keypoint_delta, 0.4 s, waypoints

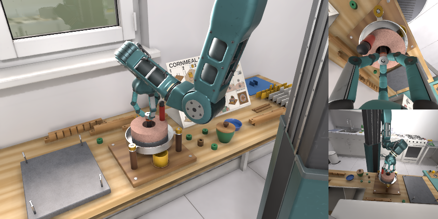R -65 465 787, 0 100 0, -60 0 -80, 21, tips 0 -19 153, 17 10 152, -16 9 152. Base. Camera 633, -1 50 87, 100 2 0

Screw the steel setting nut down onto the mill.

R500500500498500505500500493t500498500i501500500m498501500 B500500500
